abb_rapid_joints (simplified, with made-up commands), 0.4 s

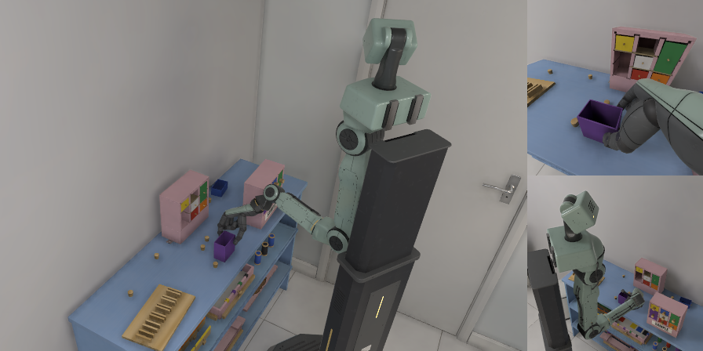R joints -16 -9 104 38 -67 -14, 411 262 66, -28 42 -87, 83 56 0, 27, tips 19 24 148, 19 88 150, 8 53 79, -13 49 71. Torso joints 756. Base. Camera -850 931 1375, 69 -44 -57, -49 -87 8
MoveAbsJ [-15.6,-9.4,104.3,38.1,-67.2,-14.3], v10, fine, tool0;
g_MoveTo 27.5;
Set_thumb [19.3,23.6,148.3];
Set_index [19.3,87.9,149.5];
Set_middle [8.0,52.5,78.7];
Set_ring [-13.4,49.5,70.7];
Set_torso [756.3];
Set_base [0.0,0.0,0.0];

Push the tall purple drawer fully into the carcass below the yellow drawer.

MoveAbsJ [-17.6,-9.8,108.8,33.8,-67.7,-6.2], v80, fine, tool0;
g_MoveTo 12.8;
Set_thumb [20.9,41.3,144.9];
Set_index [21.7,70.2,146.3];
Set_middle [8.0,53.5,76.3];
Set_ring [-13.5,51.6,67.4];
